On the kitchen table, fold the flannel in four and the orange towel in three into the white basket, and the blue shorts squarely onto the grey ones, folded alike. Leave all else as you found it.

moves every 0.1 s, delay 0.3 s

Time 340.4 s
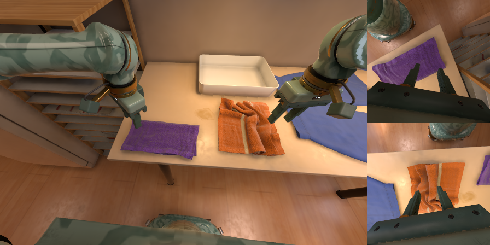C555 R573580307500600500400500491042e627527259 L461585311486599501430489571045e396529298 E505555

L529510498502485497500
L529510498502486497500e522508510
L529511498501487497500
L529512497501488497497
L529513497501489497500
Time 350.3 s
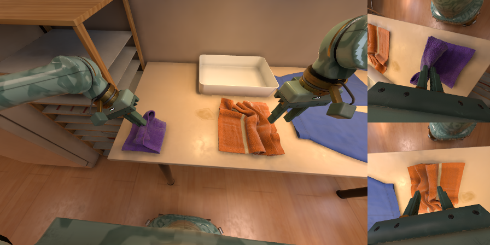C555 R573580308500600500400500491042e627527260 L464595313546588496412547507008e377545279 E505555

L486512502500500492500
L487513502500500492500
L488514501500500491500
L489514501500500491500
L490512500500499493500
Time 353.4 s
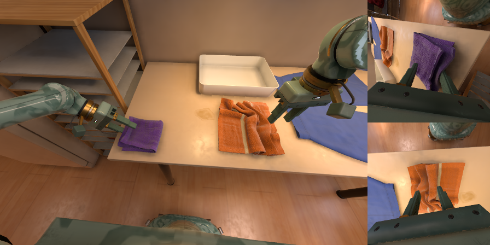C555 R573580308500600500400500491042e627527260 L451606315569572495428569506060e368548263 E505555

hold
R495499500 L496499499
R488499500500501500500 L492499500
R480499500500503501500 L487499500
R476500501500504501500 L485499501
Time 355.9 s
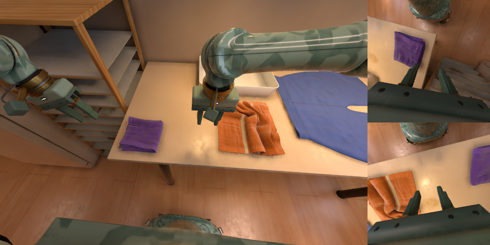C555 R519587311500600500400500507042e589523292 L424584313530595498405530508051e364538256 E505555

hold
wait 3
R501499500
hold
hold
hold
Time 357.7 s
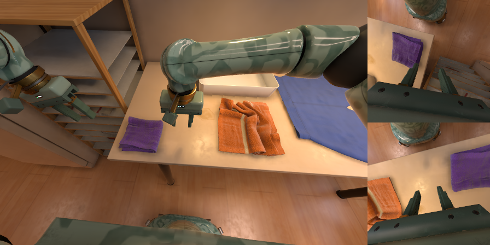C555 R498592312500600500400500508042e570526298 L423583312526597498404526508051e364537256 E505555

R470514501
R470515501
R471516502
R473517501
R478515501
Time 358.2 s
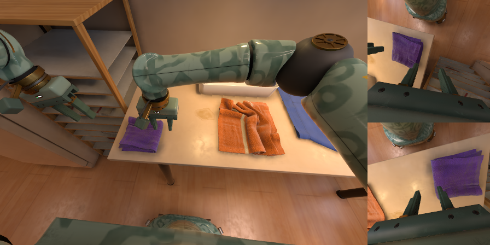C555 R481599313501600500400501508042e552531299 L423583312526597498404526508051e364537256 E505555

R484512501
R492506500
hold
hold
R501500500500501500500
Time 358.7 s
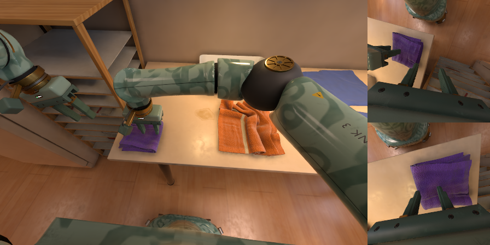C555 R469607314501600500400501508042e539538297 L423583312526596498404526508051e364537256 E505555

R501504501
R501509501
R501511501
R501510501
R501507500
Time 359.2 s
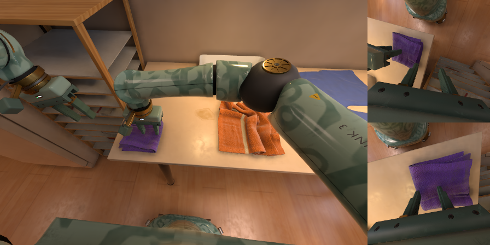C555 R470608315501600500400501509042e538538297 L423583312526596498404526508051e364537256 E505555

R501504500
R501503500
R500503500 L500499500
hold
hold
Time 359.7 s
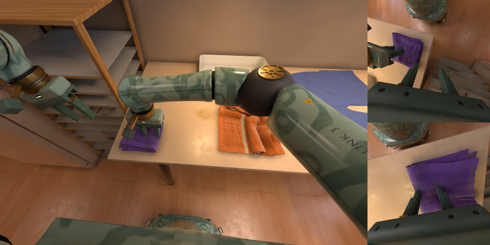C555 R470612315500600500400500508041e538541296 L423583312526596498404526508051e364537256 E505555

R501502500
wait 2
R500502500500500500496
hold
R499502499500500500494
R498502500
R498502500500500500494
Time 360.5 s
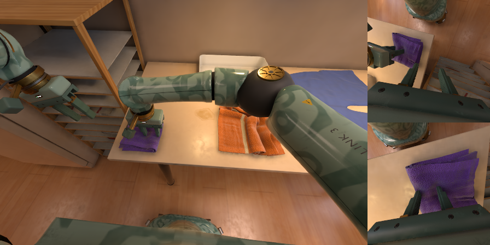C555 R470612315500600500400500508038e538542296 L423582312526596498404526508051e364537256 E505555

R498502499
R498503499500500500493
hold
R498502500500500500493
hold
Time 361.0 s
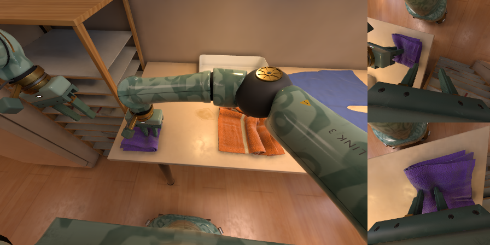C555 R469613315500600500400500508027e537542296 L423582312526596498404526508051e364537256 E505555

R498503500500500500491
hold
R498503499500500500492
R498502500
R498502500500500500492
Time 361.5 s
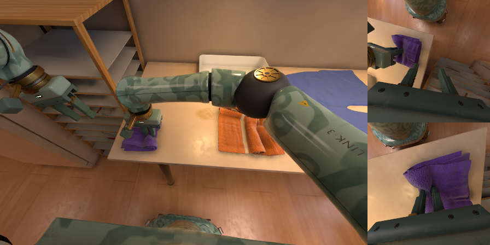C555 R468612315500600500400500508016e536542296 L423582312526596498404526508051e364537256 E505555

R497503500
hold
R499502499
hold
hold
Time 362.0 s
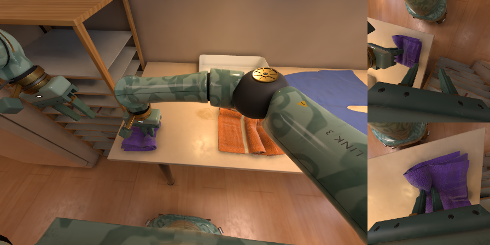C555 R467612315500600500400500508015e535542296 L423582312526596498404526508051e364537256 E505555

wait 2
R499497500
R497493499
R496487499
R496481499
R497478500
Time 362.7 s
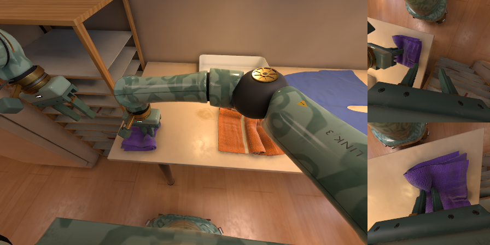C555 R467611315500600500400500508015e535542296 L423582312526596498404526508051e364537256 E505555

R498478500
R499477500499500500500
R500477500
R500477500
R500477500
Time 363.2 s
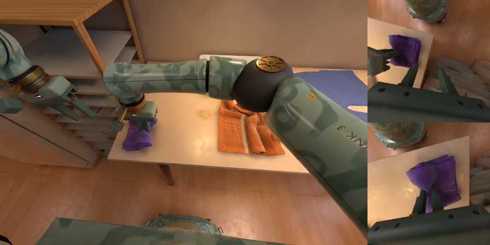C555 R465602315500600500400500508014e534536295 L423582312526596498404526508051e364537256 E505555

R500477500
R501478501
R502480502
R503480502
R506481502
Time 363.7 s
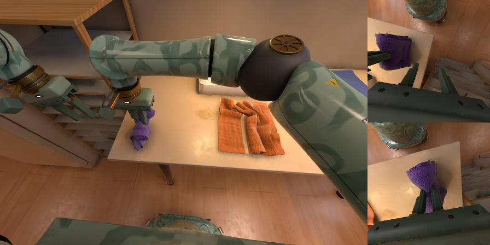C555 R465590316500600499400500508014e534529295 L423582312526596498404526508051e364537256 E505555

R510481502
R514482502
R516483503
R514487501
R511490501
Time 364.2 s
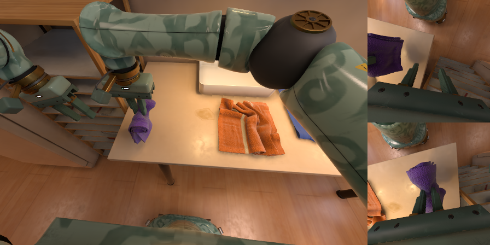C555 R467579317500600499400500508014e537523295 L423582312526596498404526508051e364537256 E505555

hold
R502498500
hold
hold
hold
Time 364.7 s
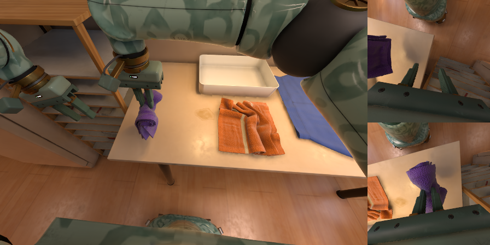C555 R474573318500600499400500508014e543518296 L423582312526596498404526508051e364537256 E505555

hold
hold
hold
hold
hold
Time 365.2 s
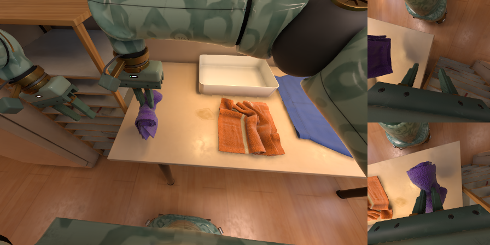C555 R474573318500600499400500508014e543518296 L423582312526596498404526508051e364537256 E505555

hold
hold
R503498506502500501500 L500499497500500501500
R506497514504500502500 L500498495500500502500
R510497522505500503500 L500496494500500504500
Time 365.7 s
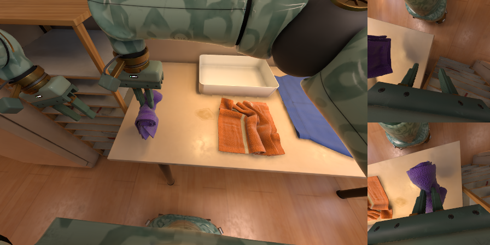C555 R474573318500600499400500508014e543518296 L423582312526596498404526508051e364537256 E505555

R513496528507500505500 L500495493501500505500
R513496531508500505500 L500495493501501505500
R512496532508500505500 L500496493500501505500
R511497532508500505500 L500497493500500504500
R511498532507500505500 L500498494500500504500
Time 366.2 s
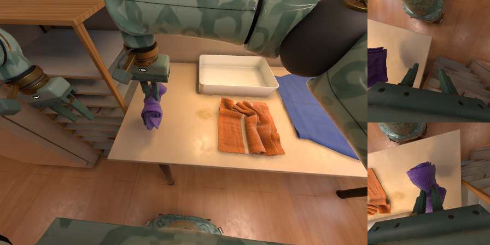C555 R478572327496600506400495508014e548519297 L423581310521598498403521508051e364537256 E505555

R510498532506500505500 L501498495500500505500
R509498533506500505500 L502499495500500504500
R509499533506500504500 L504500495500500504500
R508499533505500504500 L505500495500500504500
R507499533505501504500 L507500496500500504500
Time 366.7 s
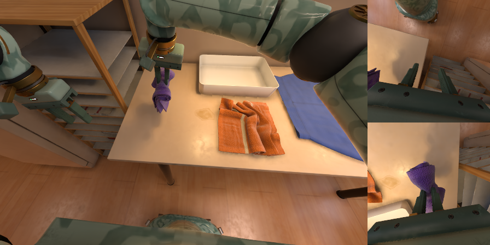C555 R484571344488597519401486507014e554523298 L423580307513599499401513508051e365536257 E505555

R507499533505501504500 L509500496500500504500
R507499533506500504500 L511499497500500504500
R506499532506500503500 L511499497501500504500
R504499527505500503500 L509500497500500504500
R502499519 L506500498
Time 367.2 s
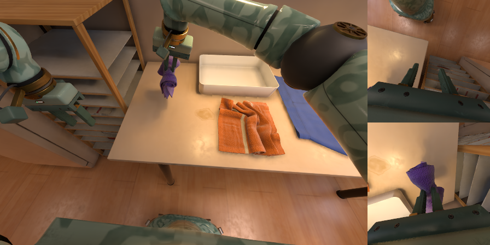C555 R489571362481595527402479506014e552528299 L426580305505600499400505508051e366537261 E505555

R501499510 L504499499500500501500
R500499502501500501500
hold
hold
hold
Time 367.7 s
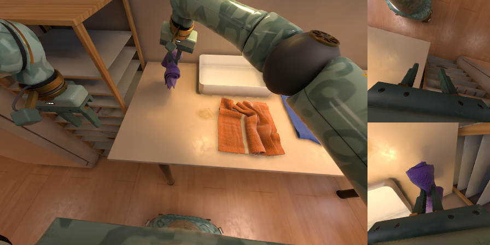C555 R491571374478592532403475504014e545529298 L430580304500600500400500508051e369537267 E505555

B501499500
B504497500
B508495501
B511494501
B514492501
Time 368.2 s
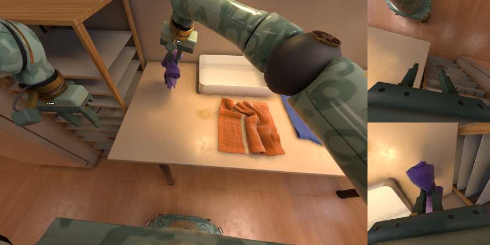C555 R491571374477592533403475504014e546530298 L430580304500600500400500508051e369537267 E505555

R500499500 B516490501
B518488501
B520488501
B521488501
B521488502
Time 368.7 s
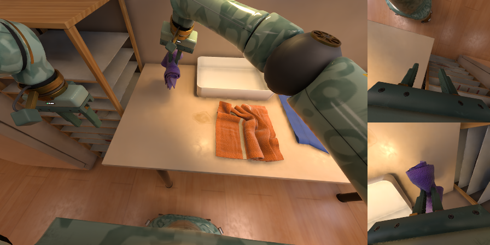C555 R491571374478592533403475504014e546530298 L430580304500600500400500508051e369537267 E505555

B520487502
B519488501
B517489501
B515491501
B512493501
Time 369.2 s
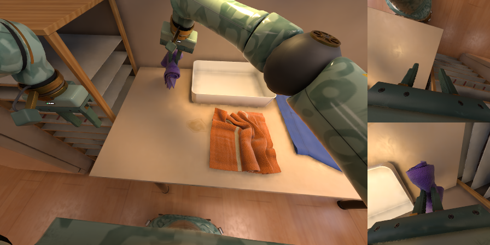C555 R491571374477592533403475504014e546529298 L430580304500600500400500508051e369537267 E505555

B509495500
B506496500
hold
hold
hold
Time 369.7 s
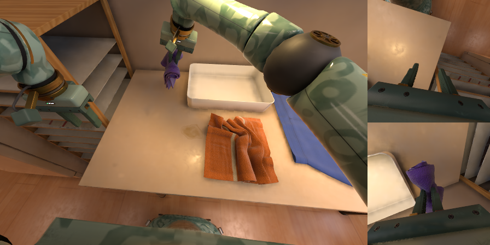C555 R491571374477592533403475504014e546529298 L430580304500600500400500508051e369537267 E505555

hold
hold
hold
hold
hold
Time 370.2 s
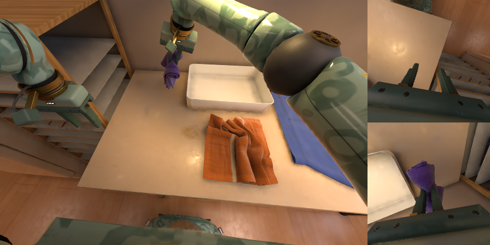C555 R491571374477592533403475504014e546530298 L430580304500600500400500508051e369537267 E505555

hold
hold
hold
hold
hold
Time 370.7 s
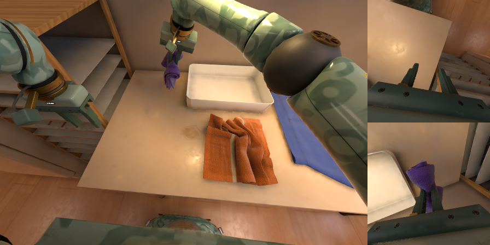C555 R491571374477592533403475504014e546529298 L430580304500600500400500508051e369537267 E505555

hold
R503501501500500501500
R507503503500500502500
R511505505500500503500
R514506506500499503500
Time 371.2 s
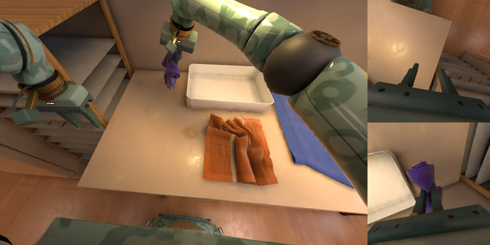C555 R491571374477592533403475504014e546529298 L430580304500600500400500508051e369537267 E505555

R515507506500500504500
R515508505500500504500
R516508504500500504500
R515508502500499504500
R516508501499499504500
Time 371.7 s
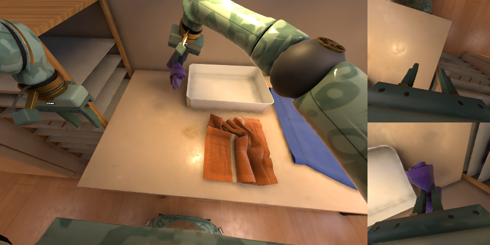C555 R497575377473591532405470504014e551532299 L430580304500600500400500508051e369537267 E505555

R516508501499500504500
R516509500499500504500
R516508500500499504500
R515508500499499504500
R515509500499499503500
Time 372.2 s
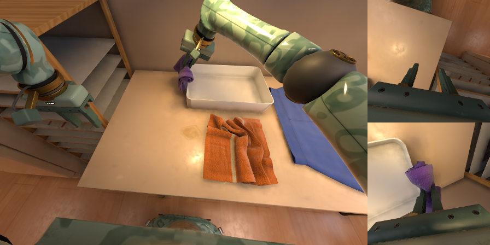C555 R506580378467589531407464503014e561537299 L430580304500600500400500508051e369537267 E505555

R516509499500500503500
R516510499500500504500
R516510499499499504500
R514510499499499504500
R513510498499499504500
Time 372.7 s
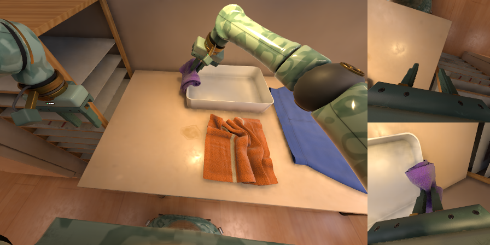C555 R514585378461587530409459503014e570542299 L430580304500600500400500508051e369537267 E505555

R514511498499499504500
R514512499499499504500
R514513499499500504500
R513512498499500504500
R514511498499499504500
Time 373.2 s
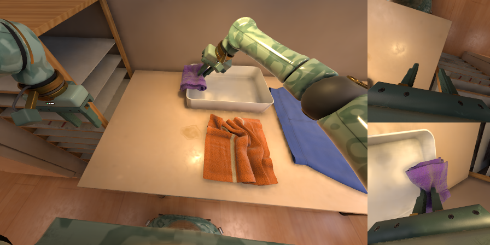C555 R522591378454585527412452502013e576548297 L430580304500600500400500508051e369537267 E505555

R514511499499499505500
R514511499499499505500
R514511499499499505500
R514511498499499505500
R515511498499499505500
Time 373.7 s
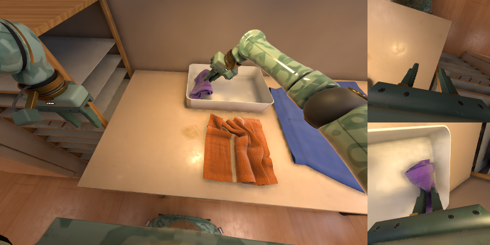C555 R529598377448582525416446502013e580553295 L430580304500600500400500508051e369537267 E505555

R514510498499499506500
R511509499500500505500
R508506499500500503500
R504503499
hold
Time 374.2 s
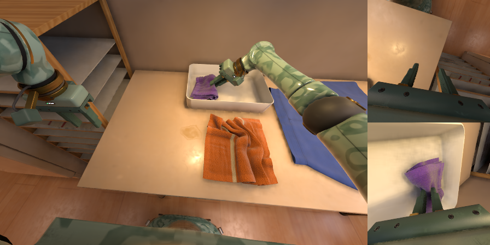C555 R537604376440577522422438501013e582557293 L430580304500600500400500508051e369537267 E505555

hold
hold
R501497499500500500510
R503496499500500500527
R504496499
R503496499500500500520
